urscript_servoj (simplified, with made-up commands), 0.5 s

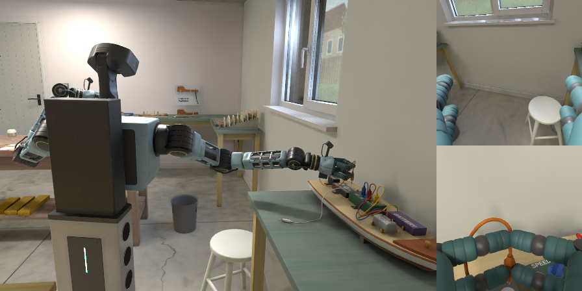R joints 59 22 91 90 -30 -21 59, 165 -874 162, -16 -98 -13, -99 16 1, 0, tips 19 -4 109, 19 6 109, -19 9 108, -19 -8 107. L joints 41 49 6 122 -79 74 -104, 453 176 371, 50 -83 -23, -86 -49 -10, 112, tips 19 66 131, 19 -66 131, -19 -66 131, -19 66 131. Torso joints 607. Camera -893 -456 476, 97 9 -22, 9 -100 2
right: servoj([1.0336, 0.3894, 1.5855, 1.5756, -0.5315, -0.3704, 1.0256])
right: rq_move(255)
right: set_thumb([0.019, -0.004, 0.109])
right: set_index([0.019, 0.006, 0.109])
right: set_middle([-0.019, 0.009, 0.108])
right: set_ring([-0.019, -0.008, 0.107])
left: servoj([0.7172, 0.8552, 0.1047, 2.1263, -1.3761, 1.2986, -1.8192])
left: rq_move(0)
left: set_thumb([0.019, 0.066, 0.131])
left: set_index([0.019, -0.066, 0.131])
left: set_middle([-0.019, -0.066, 0.131])
left: set_ring([-0.019, 0.066, 0.131])
set_torso([0.607])

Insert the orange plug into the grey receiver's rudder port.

right: servoj([0.8777, 0.3845, 1.6067, 1.4931, -0.3968, -0.2013, 1.0591])
right: set_thumb([0.019, 0.008, 0.098])
right: set_index([0.019, -0.013, 0.091])
right: set_middle([-0.019, -0.007, 0.092])
right: set_ring([-0.019, 0.006, 0.094])
